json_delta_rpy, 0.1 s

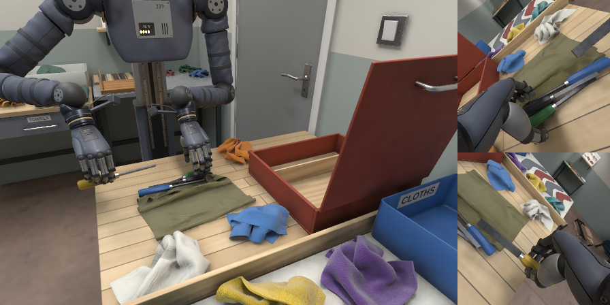R 455 -231 903, 0 0 -100, 96 28 0, 17, tips 15 31 124, 21 65 126, 4 63 125, -13 61 121, -27 60 109. L 403 23 850, 0 0 -100, -100 -8 0, 72, tips 15 -3 124, 21 -90 126, 4 -91 125, -12 -91 121, -28 -93 108. Base. Camera 1165 -195 1304, -81 37 -46, 41 91 1

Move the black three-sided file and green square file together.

{"right": {"grip": 0.02, "index": {"index_x": 0.7, "index_y": 1.0, "index_z": 0.1}}}
